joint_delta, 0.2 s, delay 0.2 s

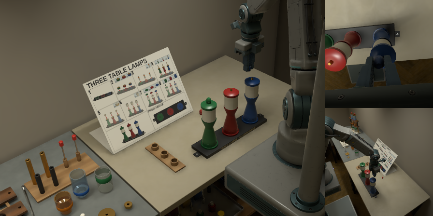R joints 42 23 18 113 -9 45 -19, 462 -207 1045, 0 1 -100, -1 -100 -1, 17. Torso joints 606. Base. Camera -512 909 1899, 67 -48 -57, -62 -78 -7

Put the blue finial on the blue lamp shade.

R497523492491491484501493 B500500500
